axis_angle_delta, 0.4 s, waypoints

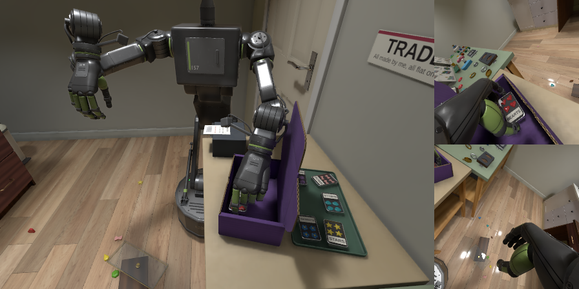R 500 -237 214, -24 0 -97, 97 0 -24, 36, tips 15 21 124, 21 72 125, 4 72 125, -12 73 122, -28 75 109. L 655 185 52, -1 -5 -100, -97 26 0, 44, tips 16 -6 125, 15 -84 125, 6 -45 62, -10 -43 56, -22 -42 51. Base. Camera 1027 172 481, -82 -11 -56, -13 99 0

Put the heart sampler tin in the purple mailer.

right position: 0.0 0.0 0.0; gripper: 3.6; thumb: 0.0 0.0 0.0; index: 0.0 0.0 0.0; middle: 0.0 0.0 0.0; ring: 0.0 -0.1 0.0; little: 0.0 0.0 0.0
left position: 0.2 0.2 -2.9; rotation: 0.10 -0.99 -0.03 0.1; gripper: 2.9; thumb: -0.1 -1.8 -0.1; index: 0.2 1.8 -0.1; middle: 0.0 0.0 0.0; ring: 0.0 0.1 0.0; little: 0.0 0.0 0.0
base: 0.0 0.0 0.0
